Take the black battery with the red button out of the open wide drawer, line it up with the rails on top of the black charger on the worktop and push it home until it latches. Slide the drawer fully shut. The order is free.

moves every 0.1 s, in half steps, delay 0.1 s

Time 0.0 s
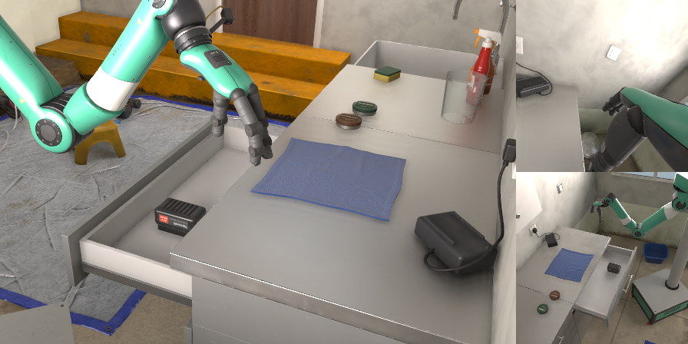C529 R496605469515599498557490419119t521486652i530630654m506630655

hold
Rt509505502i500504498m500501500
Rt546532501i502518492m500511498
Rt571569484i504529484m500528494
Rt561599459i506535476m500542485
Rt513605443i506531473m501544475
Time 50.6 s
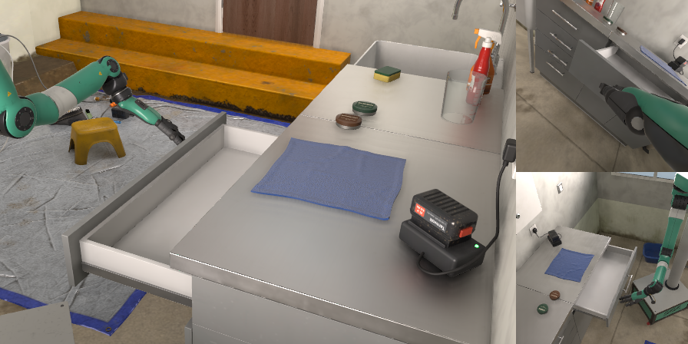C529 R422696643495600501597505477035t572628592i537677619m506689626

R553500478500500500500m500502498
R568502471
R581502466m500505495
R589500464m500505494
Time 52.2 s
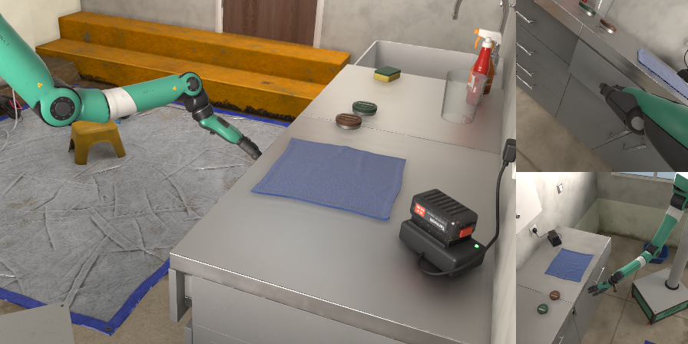C529 R484697617494600501597506477036t572628592i537677619m506692622

R526500489m500502498
R521498492m500501498
R517498493m500500499
R515500493m500499500
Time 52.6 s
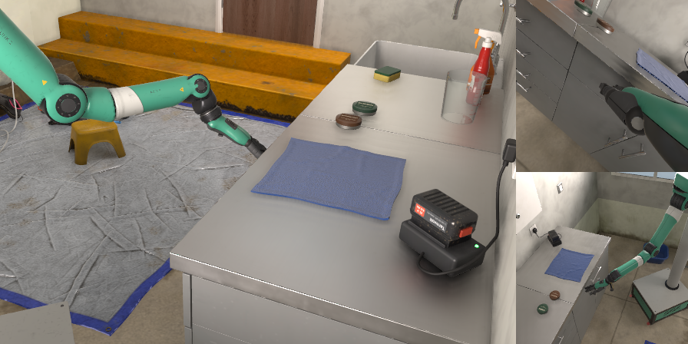C529 R490697615495600501597505477035t572628592i537677619m506690626

R509500496m500499500
Rm500497503
Rm500503495
hold
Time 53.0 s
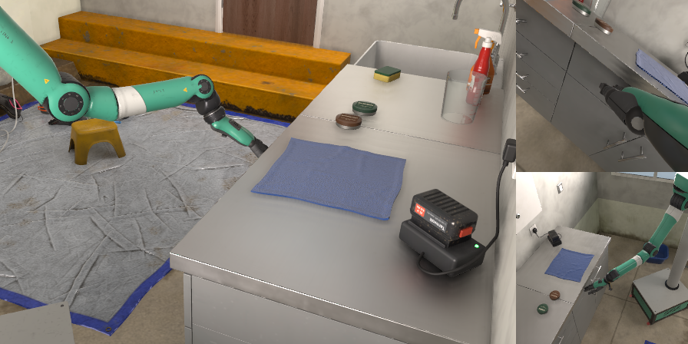C529 R492697614495600501597505477032t572628592i537677619m506683634

Rm500506493
hold
R498502500m500504495
hold
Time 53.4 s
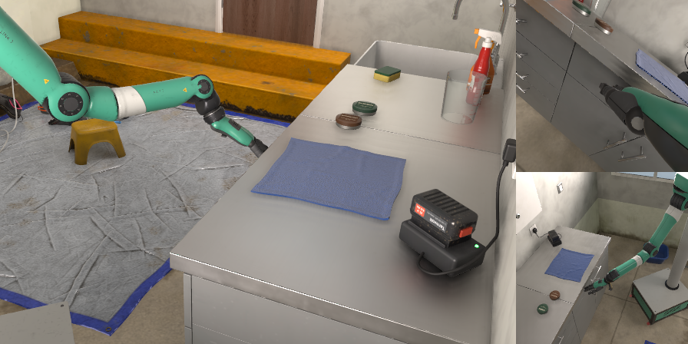C529 R491697614495600501597505477033t572628592i537677619m506686630

R498500500
hold
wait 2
R491500504
R478500510
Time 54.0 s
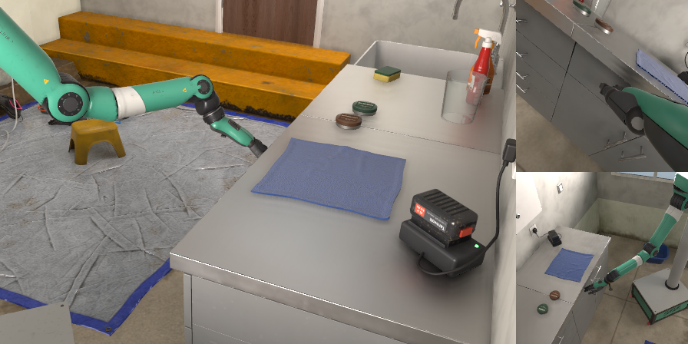C529 R491697615495600501597505477034t572628592i537677619m506686630

R460496516
R449490520
R439476524
R439462524
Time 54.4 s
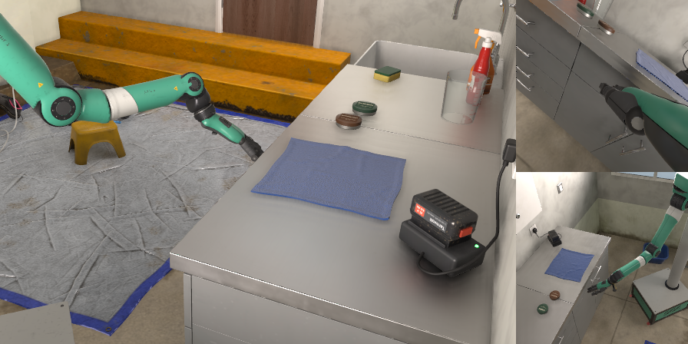C529 R481695618496600501597505477034t572628592i537677619m506686630

R447454520
R460452516
R474460513
R483476507
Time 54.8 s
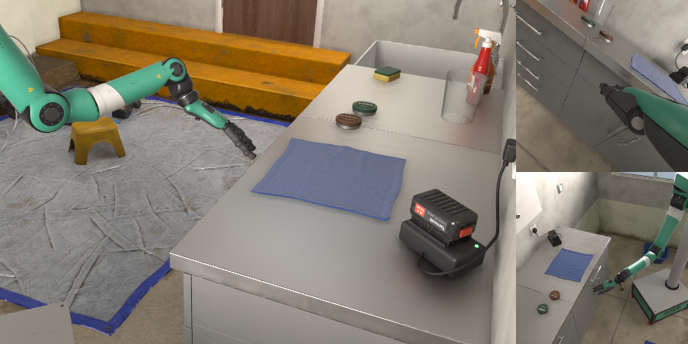C529 R470684623496600501597504477034t572628592i537677619m506687630

R493488503
hold
hold
hold
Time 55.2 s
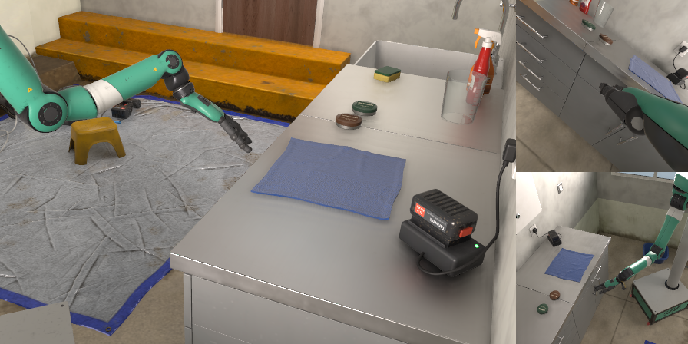C529 R469683623495600501597505477034t572628592i537677619m506687630

hold
hold
hold
hold
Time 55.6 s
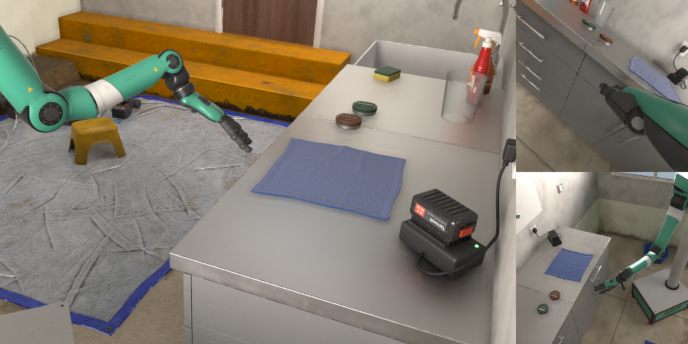C529 R469683623495600501597505477034t572628592i537677619m506687630

hold
hold
hold
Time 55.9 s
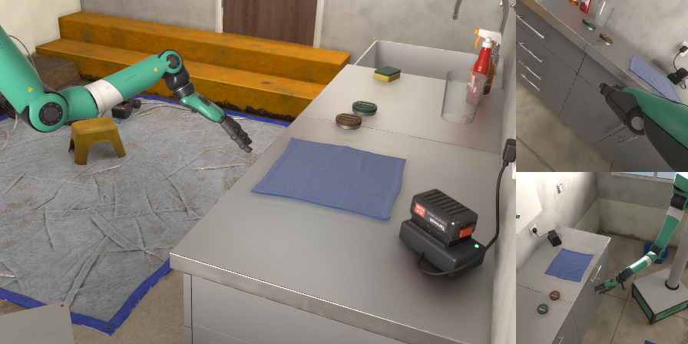C529 R469683623495600501597505477034t572628592i537677619m506687630

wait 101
Rm500501498
hold
Rm500501498
Rm500501498
Rm500501498
Rm500506492
hold
hold
hold
hold
hold
hold
hold
hold
hold
hold
hold
hold
hold
hold
hold
hold
hold
hold
hold
hold
hold
hold
hold
hold
hold
hold
hold
hold
hold
hold
hold
hold
hold
hold
hold
hold
done
